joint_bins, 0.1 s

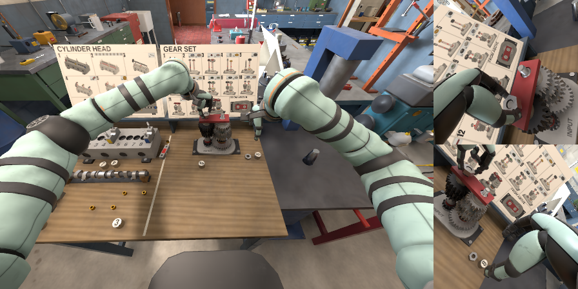R joints 66 45 -34 122 102 -140 119, 483 -132 233, 0 0 -100, 100 -1 0, 56, tips 13 5 105, 18 73 106, 4 73 105. L joints 84 38 -58 79 93 -76 39, 611 29 203, 0 -1 -100, -77 64 -1, 13, tips 14 -22 104, 13 -57 105, 5 -38 53. Torso joints 246. Base. Head -1 41. Camera 141 -3 549, 66 -2 -75, -2 -100 0

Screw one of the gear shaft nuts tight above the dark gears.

128 128 128 128 128 128 128 176 128 124 128 127 132 128 128 117 122 128 128 128 128 128 128 128 0 127 129 127 128 128 128 128 128 128 128 128 128 128 128 128
